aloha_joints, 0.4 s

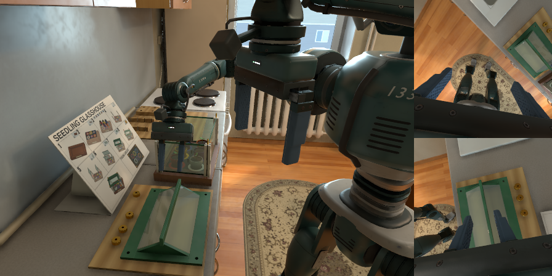R joints 93 75 -101 110 -77 56 -31, 455 -281 201, 25 43 -87, 87 -49 0, 40. L joints 126 21 -96 90 -57 97 -111, 414 53 430, 0 0 -100, 0 -100 0, 110. Torso joints 494. Base. Camera 645 347 596, -39 -82 -42, -91 42 2
[2.196, 0.375, -1.683, 1.574, -0.989, 1.690, -1.937, 1.00, 1.629, 1.315, -1.763, 1.919, -1.337, 0.976, -0.549, 0.36, 0.494, 0.000, 0.000, 0.000]

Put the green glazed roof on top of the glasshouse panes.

[2.196, 0.374, -1.683, 1.573, -0.989, 1.691, -1.938, 1.00, 1.549, 1.291, -1.808, 1.890, -1.374, 0.869, -0.579, 0.36, 0.494, 0.000, 0.000, 0.000]
